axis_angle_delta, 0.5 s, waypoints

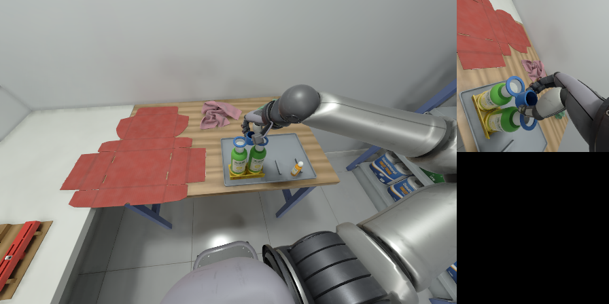R 414 -161 218, 0 1 -100, 96 29 0, 27, tips 13 18 105, 20 57 105, 5 58 105, -8 36 47. Base. Camera 121 -19 573, 57 -14 -81, -23 -97 0

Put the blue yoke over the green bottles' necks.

position: -0.1 0.0 -1.1; rotation: -0.97 -0.22 -0.01 1.1; gripper: 1.2; thumb: 0.1 1.8 -0.4; index: -0.1 -0.9 -0.2; middle: -0.1 -0.9 -0.3; ring: 0.0 -0.1 0.1
base: 0.0 0.0 0.0
